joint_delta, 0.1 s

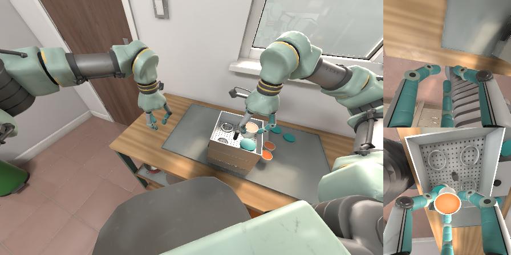R joints 94 67 -70 129 -126 138 -92, 350 -320 960, 0 -1 -100, 25 -97 1, 48, tips 0 -31 146, 27 16 146, -28 17 146. L joints 107 12 -100 88 -105 102 -46, 498 3 933, -1 1 -100, 2 -100 -1, 31, tips 0 23 146, 21 -12 147, -20 -12 146. Torso joints 263. Base. Camera 102 -25 1299, 66 -19 -73, -28 -96 0

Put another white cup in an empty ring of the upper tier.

R485394515474488505636485t500512496i485492494m516490494 L500500500501500500501501t500500500i500499499m500500500 B500500500
